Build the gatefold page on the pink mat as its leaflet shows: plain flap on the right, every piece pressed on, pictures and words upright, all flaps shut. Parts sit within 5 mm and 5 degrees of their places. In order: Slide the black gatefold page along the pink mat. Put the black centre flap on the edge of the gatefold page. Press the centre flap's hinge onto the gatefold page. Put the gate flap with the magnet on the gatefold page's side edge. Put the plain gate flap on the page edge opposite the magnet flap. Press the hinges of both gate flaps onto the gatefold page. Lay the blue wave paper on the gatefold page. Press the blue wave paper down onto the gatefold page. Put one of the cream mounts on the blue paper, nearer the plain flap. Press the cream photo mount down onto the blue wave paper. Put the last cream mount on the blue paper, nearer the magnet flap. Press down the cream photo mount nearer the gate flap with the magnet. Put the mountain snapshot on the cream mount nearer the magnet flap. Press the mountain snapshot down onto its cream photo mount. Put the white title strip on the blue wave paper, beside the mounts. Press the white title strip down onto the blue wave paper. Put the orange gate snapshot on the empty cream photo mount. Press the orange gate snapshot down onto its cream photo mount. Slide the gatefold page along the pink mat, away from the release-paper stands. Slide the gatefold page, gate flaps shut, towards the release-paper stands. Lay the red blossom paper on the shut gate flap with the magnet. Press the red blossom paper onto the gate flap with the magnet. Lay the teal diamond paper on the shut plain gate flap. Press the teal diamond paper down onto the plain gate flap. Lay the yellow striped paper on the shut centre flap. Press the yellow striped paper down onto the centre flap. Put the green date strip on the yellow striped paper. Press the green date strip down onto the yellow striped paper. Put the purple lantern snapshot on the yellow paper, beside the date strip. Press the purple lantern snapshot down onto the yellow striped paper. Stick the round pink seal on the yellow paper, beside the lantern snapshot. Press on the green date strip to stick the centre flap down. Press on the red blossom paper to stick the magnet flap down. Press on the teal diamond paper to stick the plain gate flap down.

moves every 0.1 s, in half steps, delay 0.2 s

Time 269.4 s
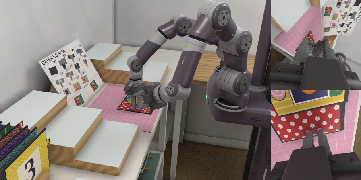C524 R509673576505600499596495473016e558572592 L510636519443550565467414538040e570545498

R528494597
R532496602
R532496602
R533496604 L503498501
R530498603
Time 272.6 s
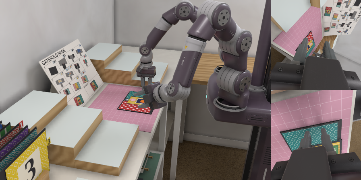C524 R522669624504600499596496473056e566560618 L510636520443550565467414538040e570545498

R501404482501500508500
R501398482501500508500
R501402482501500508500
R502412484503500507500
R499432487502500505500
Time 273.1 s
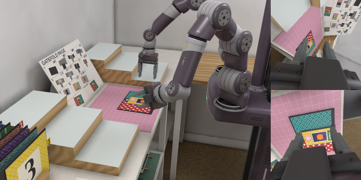C524 R522645619496600501596504473070e580546614 L510636520443550565467414538040e570545498

R499456492
R501478497
hold
R503498501
hold
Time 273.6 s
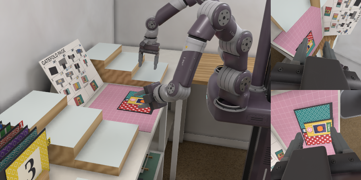C524 R522635617494600502596507473070e585542612 L510636520443550565467414538040e570545498

R501498497499500503524
R498500486
R493500470502500504500
R483498442502500505500
R476498416501500508500
R472498401502500510500
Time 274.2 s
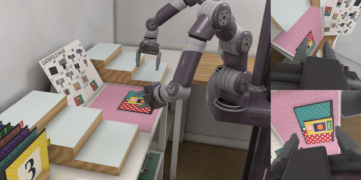C524 R520635613492600503596509473094e584543610 L510636520443550565467414538040e570545498

R469498396503500512500
R470498397503500512500
R473498405500498511500
R481498427500498509500
R488498453
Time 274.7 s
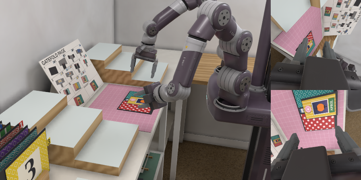C524 R512635587483598506595518474094e581546598 L510636519443550565467414538040e570545498

R495498478499500503500
hold
hold
hold
hold
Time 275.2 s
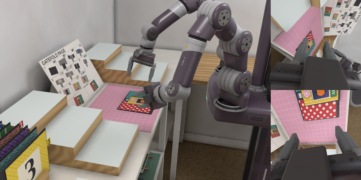C524 R510635578480598506594521474094e580547595 L510636520443550565467414538040e570545498

hold
hold
hold
hold
hold
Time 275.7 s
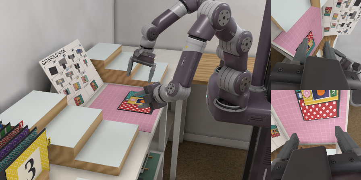C524 R510635578480598506594521474094e580547595 L510636519443550565467414538040e570545498

hold
hold
hold
hold
hold
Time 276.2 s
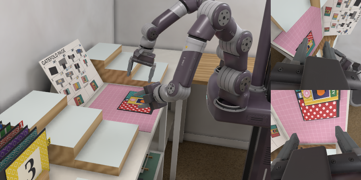C524 R510635578480598505594521474094e580547595 L510636519443550565467414538040e570545498

done
